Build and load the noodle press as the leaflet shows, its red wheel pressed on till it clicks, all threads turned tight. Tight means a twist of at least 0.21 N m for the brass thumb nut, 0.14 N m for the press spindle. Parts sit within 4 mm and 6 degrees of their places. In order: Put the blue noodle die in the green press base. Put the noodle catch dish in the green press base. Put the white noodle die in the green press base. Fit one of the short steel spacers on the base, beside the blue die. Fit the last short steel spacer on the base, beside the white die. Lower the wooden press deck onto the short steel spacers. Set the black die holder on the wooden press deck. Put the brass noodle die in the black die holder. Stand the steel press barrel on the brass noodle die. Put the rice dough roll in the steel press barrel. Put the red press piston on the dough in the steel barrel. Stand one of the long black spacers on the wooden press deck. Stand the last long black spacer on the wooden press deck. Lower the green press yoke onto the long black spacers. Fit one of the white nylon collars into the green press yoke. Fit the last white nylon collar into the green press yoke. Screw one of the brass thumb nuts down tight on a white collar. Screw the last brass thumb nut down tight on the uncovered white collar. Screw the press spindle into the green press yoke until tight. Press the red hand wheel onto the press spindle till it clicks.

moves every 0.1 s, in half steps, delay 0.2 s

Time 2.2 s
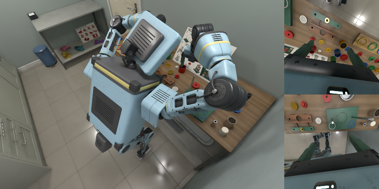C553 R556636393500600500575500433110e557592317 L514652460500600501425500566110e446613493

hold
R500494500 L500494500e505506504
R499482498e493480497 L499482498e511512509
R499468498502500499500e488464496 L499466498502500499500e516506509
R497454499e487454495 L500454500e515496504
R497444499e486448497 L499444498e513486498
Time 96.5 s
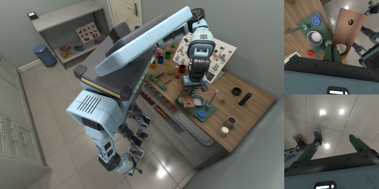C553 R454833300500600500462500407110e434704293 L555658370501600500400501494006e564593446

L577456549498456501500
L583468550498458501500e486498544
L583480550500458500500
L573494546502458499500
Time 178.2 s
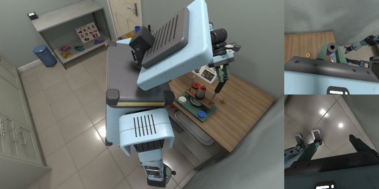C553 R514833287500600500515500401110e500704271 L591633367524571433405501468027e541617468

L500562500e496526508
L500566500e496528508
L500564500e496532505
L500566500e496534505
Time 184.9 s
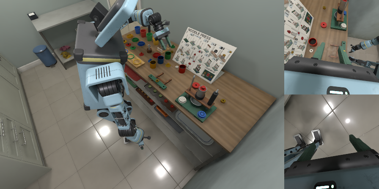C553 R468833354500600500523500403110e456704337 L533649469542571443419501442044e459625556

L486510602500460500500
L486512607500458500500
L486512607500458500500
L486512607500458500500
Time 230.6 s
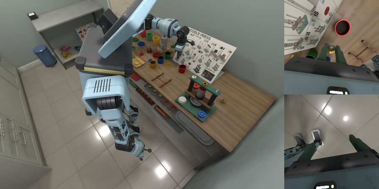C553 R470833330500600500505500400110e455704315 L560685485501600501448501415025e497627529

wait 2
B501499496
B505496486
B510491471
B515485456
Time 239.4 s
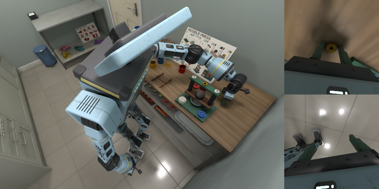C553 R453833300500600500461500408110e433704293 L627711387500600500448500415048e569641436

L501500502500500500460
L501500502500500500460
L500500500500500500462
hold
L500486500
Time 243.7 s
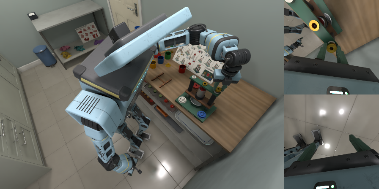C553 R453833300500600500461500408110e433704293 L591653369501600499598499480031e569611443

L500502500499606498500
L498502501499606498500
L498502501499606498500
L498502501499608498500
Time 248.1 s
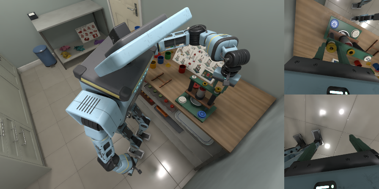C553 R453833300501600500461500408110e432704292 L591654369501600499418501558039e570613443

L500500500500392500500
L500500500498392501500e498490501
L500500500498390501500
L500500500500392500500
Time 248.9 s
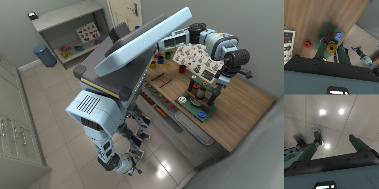C553 R453833300500600500461500408110e433704293 L591654369501600499450500414039e569610443

L500498500498392501500
L501502502501392502500
L500500500501392502500
L499500498500392500500
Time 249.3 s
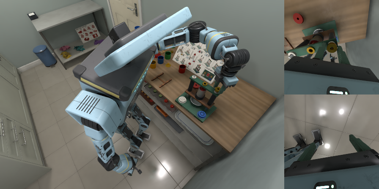C553 R453833300500600500461500408110e433704293 L591653369501600499530498405039e569608444

L500500500500392500500
L500500500498392501500e497486502
L500500500498398501500
L500500500500438500500
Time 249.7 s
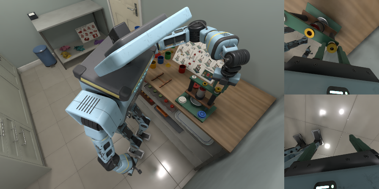C553 R453833300500600500461500408110e433704293 L591654369501600499590499457039e568607443

L500502500500478500500
hold
hold
L500500500501500502492
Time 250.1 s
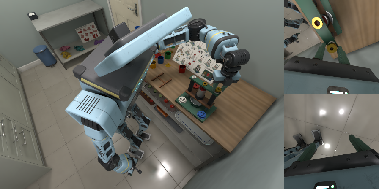C553 R453833300500600500461500408110e433704293 L591654369501600499600499495039e568605444

hold
hold
L500500500500502500492
hold
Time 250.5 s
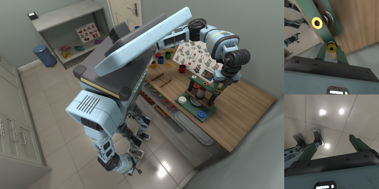C553 R453833300500600500461500408110e433704293 L591654369501600499600499495032e568605443

hold
L500500500500506500500
L500500500499546498500
L500500500499588498500
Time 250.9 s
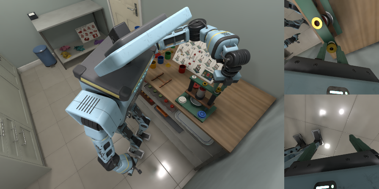C553 R453833300500600500461500408110e433704293 L591654369501600499600499493031e568605443

L500500500500604500500
L500500500501608497500
L498500501501610497500
L498500501500608500500e499500503
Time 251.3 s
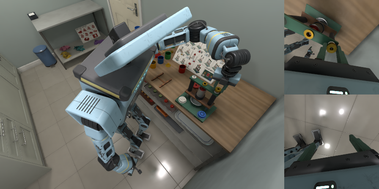C553 R453833300500600500461500408110e433704293 L591654369501600499576499435031e568607443

L498500501500608500500
L498500501500608500500
L498500501500608500500
L498500501500608500500
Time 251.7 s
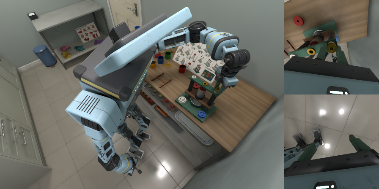C553 R453833300500600500461500408110e433704293 L591654369501600499503499400031e569608443

L498500501500610500500
L498500501500608500500
L499500503500608500500
L499500503499608498500e501504502
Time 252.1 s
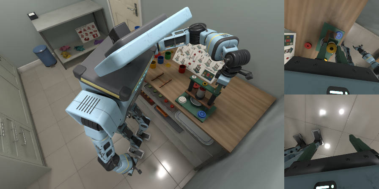C553 R453833300500600500461500408110e433704293 L591654369501600499429500430031e569611443

L499500503501608497500
L499500503502608499500
L499500503502608499500
L499500503502608499500
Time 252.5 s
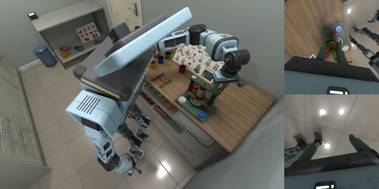C553 R453833300500600500461500408110e433704293 L591654369501600499400501505031e569612443

L499500503500608500500e499500503
L499500503500610500500
L501500502501608497500
L501500502499608498500
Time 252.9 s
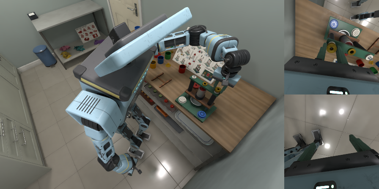C553 R453833300500600500461500408110e433704293 L591654369501600499436501577031e570613443

L501500502500608500500
L501500502500608500500
L501500502500608500500
L501500502499608498500e499498503
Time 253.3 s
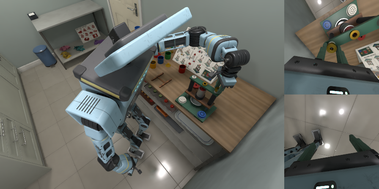C553 R453833300500600500461500408110e433704293 L591654369501600499513501599031e570615443

L501500502499610498500
L501500502502602499500
L500500500502562499500
hold
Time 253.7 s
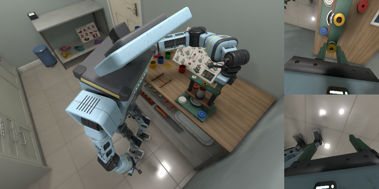C553 R453833300500600500461500408110e433704293 L591654369501600499582500557031e570615443

L500500500500504500500
hold
hold
L500500500500454500510
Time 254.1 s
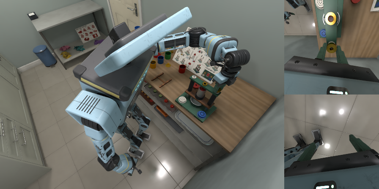C553 R453833300500600500461500408110e433704293 L591654369501600499591500542031e570616442

L500500500500408500507
L500500500500392500500
L500500500500392500500
L500500500500392500500e498490501
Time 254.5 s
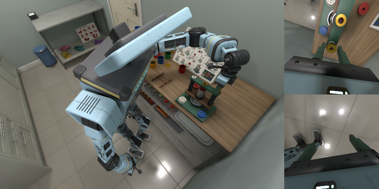C553 R453833300500600500461500408110e433704293 L591654369501600499564500577038e570616443

L500500500500392500500
L500500500498390501500
L500500500498390501500
L500500500500392500500
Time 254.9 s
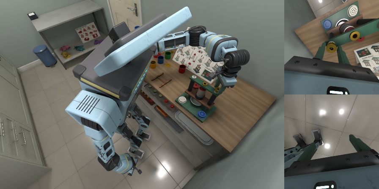C553 R453833300501600500461500408110e433704293 L591654369501600499487501599038e570614443

L500500500500392500500e498490501
L500500500498392501500
L500498500498392501500
L500502500501390502500
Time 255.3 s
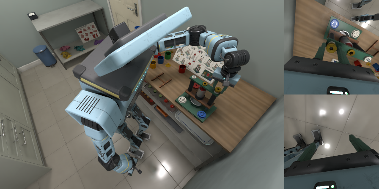C553 R453833300501600500461500408110e433704293 L591654369501600499418502557038e570613443

L500500500500392500500
L500500500500392500500e498488504
L500500500500392500500
L500498500500392500500
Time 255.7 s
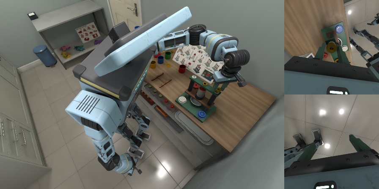C553 R453833300500600500461500408110e433704293 L591654369501600499402501478038e569612443

L500500500498392501500
L500500500498392501500
L500500500500392500500
L500500500500392500500
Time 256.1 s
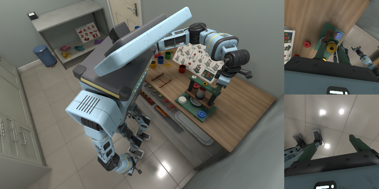C553 R453833300500600500461500408110e433704293 L591654369501600499450499413038e569610443

L500500500500392500500e497484502
L500500500501392502500
L500500500499392503500
L500500500498392501500
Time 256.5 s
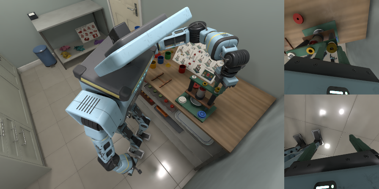C553 R453833300500600500461500408110e433704293 L591654369501600499530499405038e569609444

L500500500500390500500
L500500500500392500500
L500500500500400500500
L500500500500436500500
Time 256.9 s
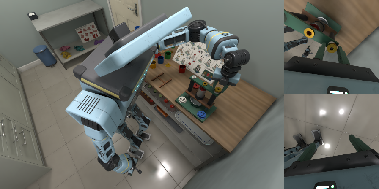C553 R453833300500600500461500408110e433704293 L591654369501600499590499457038e568607444

hold
L500500500
hold
L500500500500500500492
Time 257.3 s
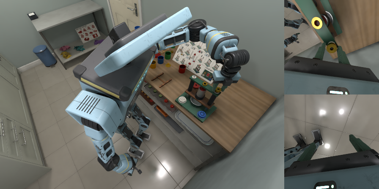C553 R453833300500600500461500408110e433704293 L591654369501600499600499494038e568606444

hold
L500500500500500500492
hold
L500500500500508500500
L500500500500546500492
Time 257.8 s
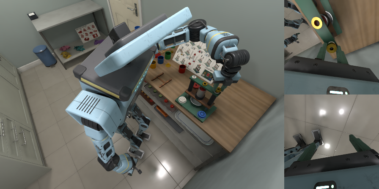C553 R453833300500600500461500408110e433704293 L591654369501600499600499494031e568606444

L500500500500586500500e500502500
L498500501500604500500
L498500501502608499500
L498500501502608499500
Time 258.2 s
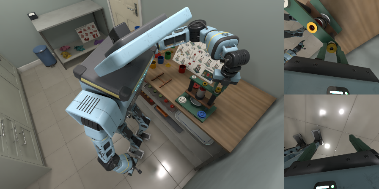C553 R453833300500600500461500408110e433704293 L591654369501600499592498461031e568606444

L498500501500610500500
L498500501500610500500
L498500501500608500500
L498500501500608500500e500500500
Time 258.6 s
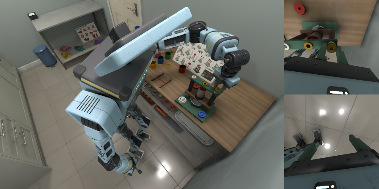C553 R453833300500600500461500408110e433704293 L591654369501600499534499406031e569609443

L498500501502608499500
L498500501502608499500
L498500501500610500500
L499500503500610500500
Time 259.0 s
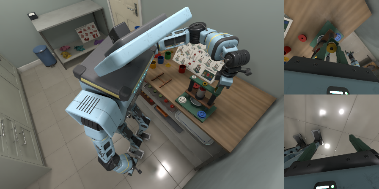C553 R453833300500600500461500408110e433704293 L591654369501600499454500411031e569610443

L499500503502608499500
L499500503501608497500
L499500503499608498500
L499500503500608500500
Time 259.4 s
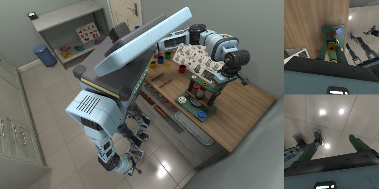C553 R453833300500600500461500408110e433704293 L591654369501600499403500474031e569612443

L499500503502608499500e500500500
L499500503502608499500
L499500503502610499500
L501500502500610500500
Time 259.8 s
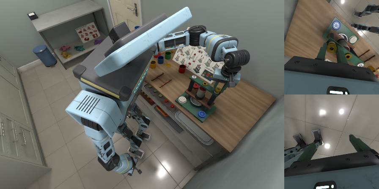C553 R453833300500600500461500408110e433704293 L591654369501600499416501554031e570613443

L501500502500608500500
L501500502499608498500
L501500502499610498500e499498503
L501500502499608498500
